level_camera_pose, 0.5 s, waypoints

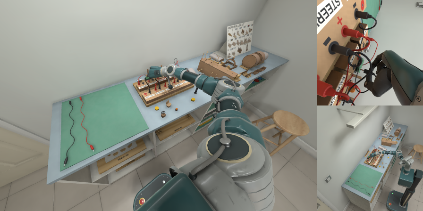R -45 492 694, -18 53 83, -98 0 -21, 1, tips 19 35 106, 18 57 108, 7 45 64, -10 43 57, -22 42 52. Base. Head -36 52. Camera 1397, 0 79 62, 100 0 0
R489623423482553583402500479001t500500500i500500500m500500500r500500500l500500500 B500500500 E500500

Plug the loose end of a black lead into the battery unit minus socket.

R486624425483553583402500479000t500503499i501496498m500500499l500500499
